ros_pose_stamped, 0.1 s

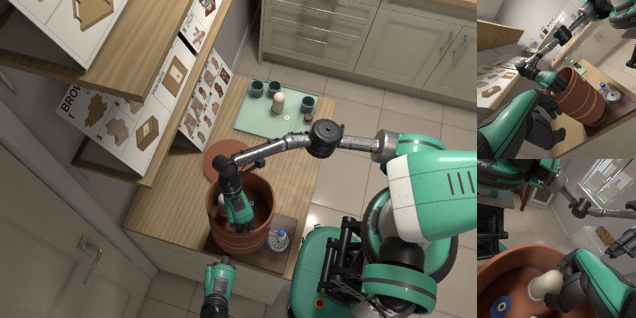R 481 105 318, 0 0 -100, -64 77 0, 30, tips 15 15 125, 15 76 126, 6 43 74, -10 40 66, -21 39 59. L 485 298 388, 19 -25 -95, -4 97 -26, 24, tips 15 -27 124, 23 -67 125, 6 -66 125, -10 -40 66, -22 -40 59. Base. Camera 382 484 1556, 13 -42 -90, -96 -29 0
right_pose: {position: {x: 0.4810, y: 0.1055, z: 0.3175}, orientation: {x: 0.340, y: -0.941, z: 0.001, w: 0.003}}
right_gripper: {position: 0.0298}
right_thumb: {thumb_x: 0.0153, thumb_y: 0.0149, thumb_z: 0.1246}
right_index: {index_x: 0.0152, index_y: 0.0761, index_z: 0.1256}
right_middle: {middle_x: 0.0061, middle_y: 0.0434, middle_z: 0.0735}
right_ring: {ring_x: -0.0099, ring_y: 0.0403, ring_z: 0.0655}
right_little: {little_x: -0.0215, little_y: 0.0388, little_z: 0.0590}
left_pose: {position: {x: 0.4848, y: 0.2978, z: 0.3883}, orientation: {x: -0.031, y: 0.987, z: -0.128, w: 0.092}}
left_gripper: {position: 0.0241}
left_thumb: {thumb_x: 0.0148, thumb_y: -0.0273, thumb_z: 0.1240}
left_index: {index_x: 0.0234, index_y: -0.0667, index_z: 0.1252}
left_middle: {middle_x: 0.0062, middle_y: -0.0661, middle_z: 0.1254}
left_ring: {ring_x: -0.0101, ring_y: -0.0401, ring_z: 0.0659}
left_little: {little_x: -0.0217, little_y: -0.0396, little_z: 0.0590}
base: {forward: 0.0000, left: 0.0000, turn_left: 0.000}

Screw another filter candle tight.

right_pose: {position: {x: 0.4818, y: 0.1056, z: 0.3173}, orientation: {x: 0.339, y: -0.941, z: 0.003, w: 0.000}}
right_gripper: {position: 0.0138}
right_thumb: {thumb_x: 0.0162, thumb_y: 0.0301, thumb_z: 0.1216}
right_index: {index_x: 0.0172, index_y: 0.0611, index_z: 0.1226}
right_middle: {middle_x: 0.0061, middle_y: 0.0434, middle_z: 0.0709}
right_ring: {ring_x: -0.0099, ring_y: 0.0403, ring_z: 0.0629}
right_little: {little_x: -0.0205, little_y: 0.0398, little_z: 0.0560}
left_pose: {position: {x: 0.4848, y: 0.2980, z: 0.3884}, orientation: {x: -0.031, y: 0.987, z: -0.128, w: 0.092}}
left_gripper: {position: 0.0238}
left_thumb: {thumb_x: 0.0150, thumb_y: -0.0280, thumb_z: 0.1240}
left_index: {index_x: 0.0234, index_y: -0.0666, index_z: 0.1252}
left_middle: {middle_x: 0.0061, middle_y: -0.0661, middle_z: 0.1254}
left_ring: {ring_x: -0.0102, ring_y: -0.0402, ring_z: 0.0660}
left_little: {little_x: -0.0210, little_y: -0.0397, little_z: 0.0585}
base: {forward: 0.0001, left: -0.0001, turn_left: 0.000}
